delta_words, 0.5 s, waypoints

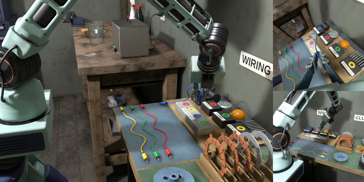R 212 387 853, 5 82 57, 99 1 -11, 10. Base. Camera 516, 0 39 92, 100 1 0

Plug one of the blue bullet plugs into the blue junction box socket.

R down 27 away 1 tipaway 3 close 10
